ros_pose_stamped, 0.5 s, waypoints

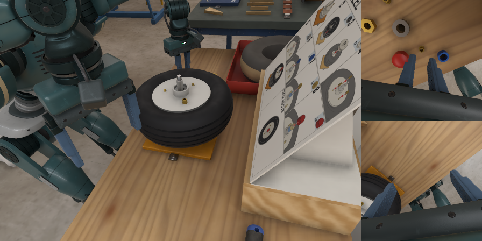R 460 -311 255, 1 0 -100, -50 -87 -1, 97. L 404 231 70, 0 0 -100, -67 -74 0, 22. Base. Camera 685 -541 529, -29 70 -65, 95 30 -10
right_pose: {position: {x: 0.4603, y: -0.3109, z: 0.2553}, orientation: {x: -0.966, y: 0.258, z: -0.004, w: 0.002}}
right_gripper: {position: 0.0970}
left_pose: {position: {x: 0.4037, y: 0.2308, z: 0.0698}, orientation: {x: 0.934, y: -0.358, z: -0.002, w: 0.001}}
left_gripper: {position: 0.0220}
base: {forward: 0.0000, left: 0.0000, turn_left: 0.000}

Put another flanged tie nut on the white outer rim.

right_pose: {position: {x: 0.4604, y: -0.3110, z: 0.2552}, orientation: {x: -0.966, y: 0.258, z: -0.004, w: 0.002}}
left_pose: {position: {x: 0.4040, y: 0.2307, z: 0.0523}, orientation: {x: 0.944, y: -0.331, z: -0.001, w: 0.001}}
base: {forward: 0.0001, left: 0.0000, turn_left: 0.000}
